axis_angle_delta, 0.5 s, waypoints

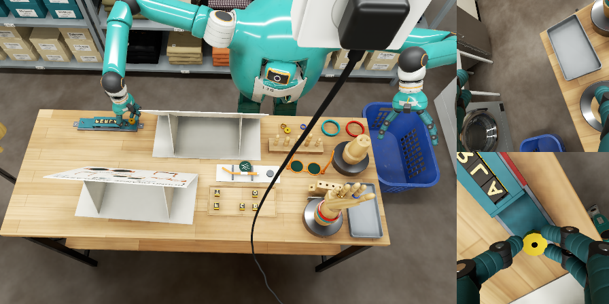R 255 -583 926, 0 1 -100, -83 55 0, 19, tips 0 -18 145, 12 16 146, -12 19 146. L 453 346 1170, 63 17 -76, -34 -82 -46, 126, tips 0 75 145, 12 -74 147, -12 -74 147. Base. Camera 961 -209 2066, -45 1 -89, -1 100 1

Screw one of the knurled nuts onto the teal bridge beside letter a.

right position: 0.0 -0.2 -0.4; gripper: 0.4; thumb: 0.0 0.5 -0.1; index: 0.0 -0.2 0.0; middle: 0.0 -0.6 -0.2
left position: 0.0 0.0 0.0
base: 0.0 0.0 0.0
